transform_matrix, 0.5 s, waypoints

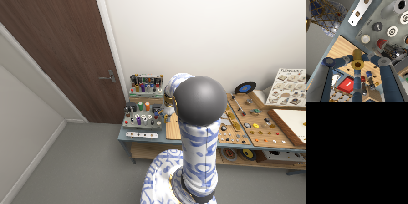R 417 82 1013, 0 0 -100, 99 13 0, 21, tips 0 -18 145, 18 10 145, -14 10 145. Base. Head 3 48. Camera 19 155 1613, 67 4 -74, 5 -100 0
matrix: -0.130 0.992 0.002 0.417 0.992 0.130 -0.001 0.082 -0.001 0.002 -1.000 1.013; gripper: 0.021; thumb: 0.000 -0.018 0.145; index: 0.018 0.010 0.145; middle: -0.014 0.010 0.145
base: 0.000 0.000 0.000
head: 0.055 0.837

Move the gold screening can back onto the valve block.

matrix: -0.045 0.999 0.002 0.417 0.999 0.045 -0.006 0.042 -0.006 0.002 -1.000 0.947; gripper: 0.037; thumb: 0.000 0.020 0.117; index: -0.026 -0.015 0.100; middle: 0.027 -0.016 0.100
